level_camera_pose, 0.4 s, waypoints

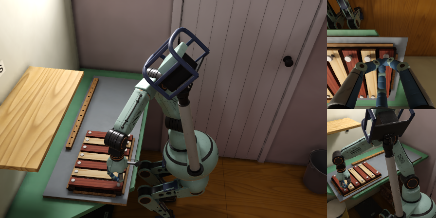R -129 1174 869, 0 100 0, -56 0 -83, 0, tips 0 -5 147, 6 5 146, -5 5 147. Base. Camera 1262, 4 65 76, 100 -6 0
R468794467500600500444500417000t500500500i500500500m500500500 B500500500

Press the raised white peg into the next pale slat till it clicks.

R468796476500600500445500416008t500514492i483489489m517489488
